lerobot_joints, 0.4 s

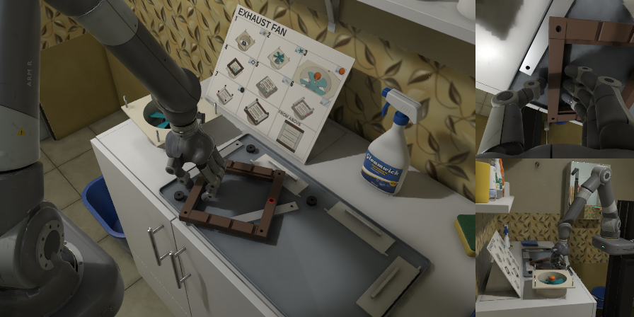R joints -34 28 -25 128 6 30 59, 472 61 36, 3 -9 -100, 40 -91 10, 32, tips 0 -28 176, 30 27 178, 0 27 178, -30 27 178. Torso joints 782. Camera 26 -464 809, 53 47 -71, 65 -76 -2
{"j1.pos": -34.2, "j2.pos": 28.2, "j3.pos": -24.7, "j4.pos": 128.3, "j5.pos": 6.4, "j6.pos": 29.5, "j7.pos": 58.5, "grip.pos": 21, "thumb_x.pos": 0.0, "thumb_y.pos": -28.4, "thumb_z.pos": 175.7, "index_x.pos": 30.3, "index_y.pos": 26.5, "index_z.pos": 178.2, "middle_x.pos": 0.0, "middle_y.pos": 26.6, "middle_z.pos": 178.0, "ring_x.pos": -30.3, "ring_y.pos": 26.7, "ring_z.pos": 178.0, "t1.pos": 781.7}

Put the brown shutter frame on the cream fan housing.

{"j1.pos": -34.2, "j2.pos": 28.2, "j3.pos": -24.6, "j4.pos": 128.3, "j5.pos": 6.5, "j6.pos": 29.4, "j7.pos": 58.5, "grip.pos": 14, "thumb_x.pos": 0.0, "thumb_y.pos": -23.9, "thumb_z.pos": 175.7, "index_x.pos": 30.3, "index_y.pos": 21.5, "index_z.pos": 178.2, "middle_x.pos": 0.0, "middle_y.pos": 22.1, "middle_z.pos": 178.0, "ring_x.pos": -30.3, "ring_y.pos": 22.2, "ring_z.pos": 178.0, "t1.pos": 781.7}
